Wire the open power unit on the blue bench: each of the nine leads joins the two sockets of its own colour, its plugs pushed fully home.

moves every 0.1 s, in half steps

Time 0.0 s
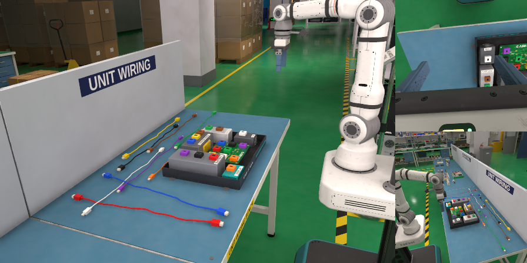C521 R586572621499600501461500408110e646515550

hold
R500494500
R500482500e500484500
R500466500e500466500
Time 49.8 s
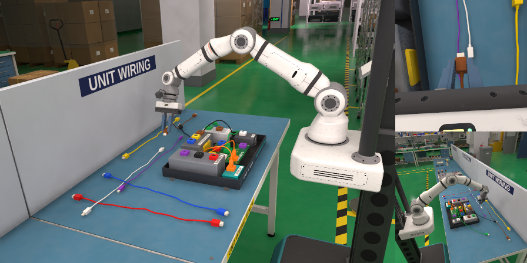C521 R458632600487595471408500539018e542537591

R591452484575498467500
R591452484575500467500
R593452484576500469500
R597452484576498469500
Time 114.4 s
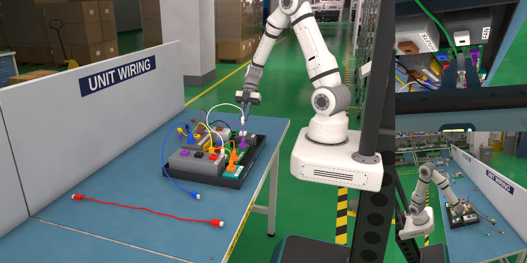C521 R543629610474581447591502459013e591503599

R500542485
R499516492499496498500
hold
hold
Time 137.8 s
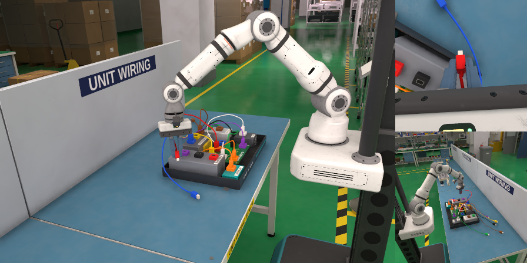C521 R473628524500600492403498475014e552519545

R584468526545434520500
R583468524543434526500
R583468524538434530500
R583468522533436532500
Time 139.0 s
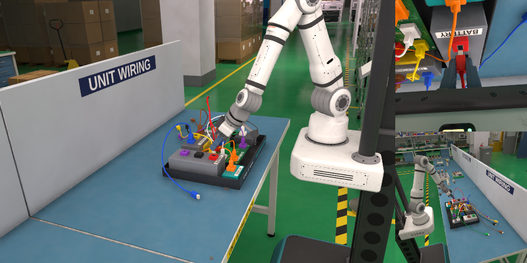C521 R506627536447582522461499408014e582500543

hold
hold
hold
hold
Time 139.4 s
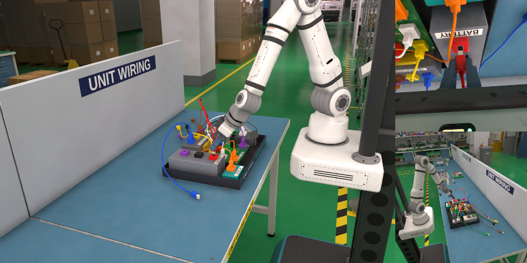C521 R505627536447582522461499408014e582500543

hold
R500498500
hold
R501498502
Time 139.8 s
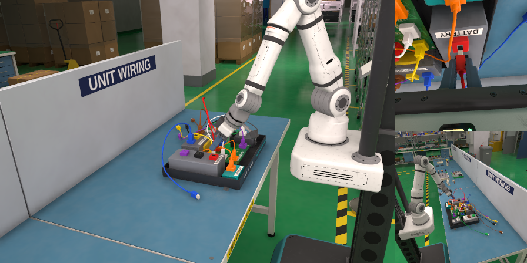C521 R505627536447582522461499408014e582500543

hold
hold
hold
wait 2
R501506497
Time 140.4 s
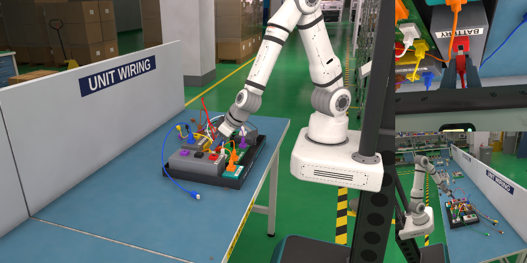C521 R506627536447582522461499408014e582500543

R501510497
R501514497
R500512500
R500508500
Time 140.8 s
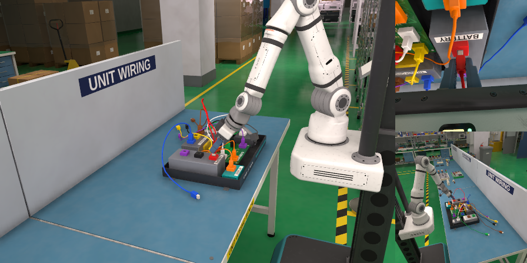C521 R506629536446582522461499408014e580501542

R496504502
R496502502
R494502502
R496502500
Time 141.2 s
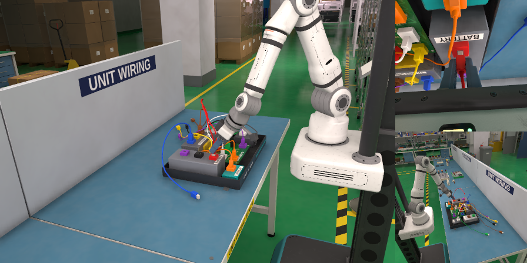C521 R505630536447582522461499408014e579502542

R497502499
R500504500
R501506502
R500510500
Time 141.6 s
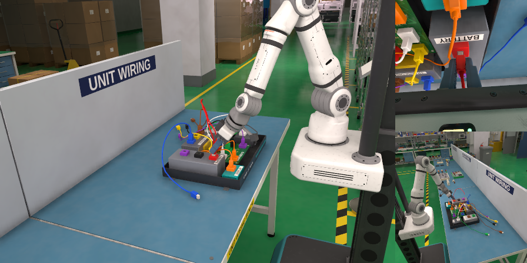C521 R505630536446581522461499408014e579502542

R498514501
R500512500
hold
hold
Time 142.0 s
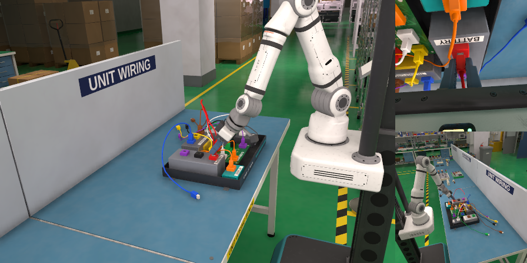C521 R505631536446581522461499408014e578502541

R498518501
R500524500
R500524500
R500516500
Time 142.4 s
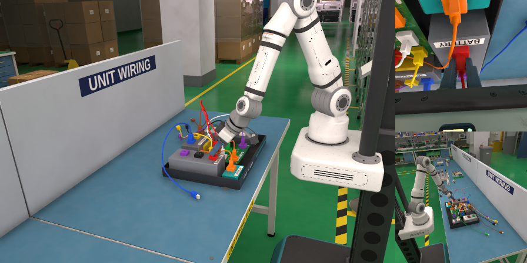C521 R505632536446581522461499408014e577503541

R500510500
R500504500
R500502500
hold
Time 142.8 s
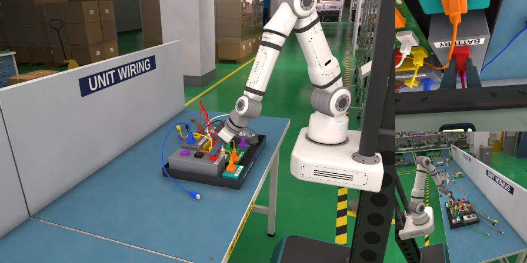C521 R505632536446581522461499408014e577503541

hold
R500502500500500500516
hold
hold
hold
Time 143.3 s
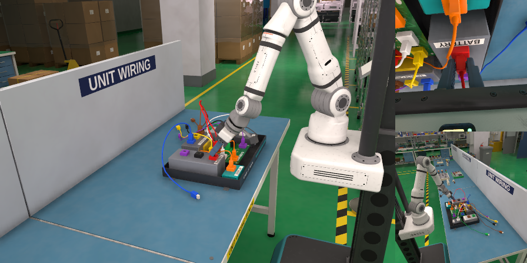C521 R505632536446581522461499408023e577503541

hold
hold
R502496499500498500500
R514470492500494504500
R529436486502486510500
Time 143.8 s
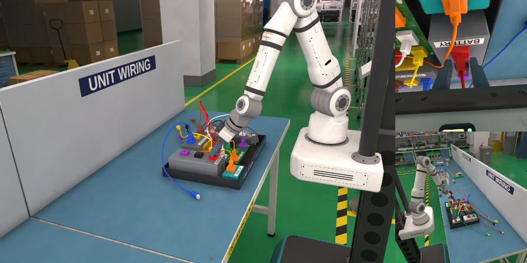C521 R506630535445581521462499407030e579502542

R533400486509474516500
R526378494516462517500
R510366503522458521500
R499362513525462524508
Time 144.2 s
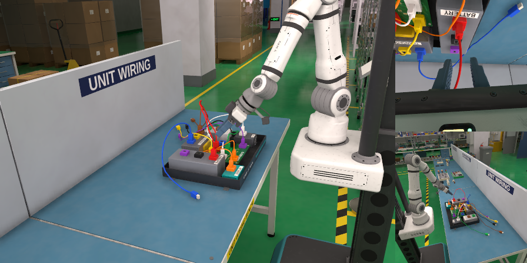C521 R511607534432572514485505401030e603493551

R484366530532468526500
R474374552538474523500
R464398582545482516500
R457424606551490507500
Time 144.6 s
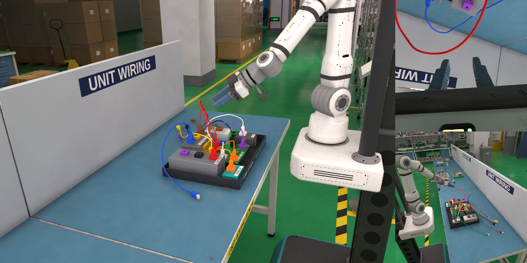C521 R507582544419557516501529404038e622491561

R452456621555494497500
R450480631558496489500
R449494635562496481500
R449498635562496477500
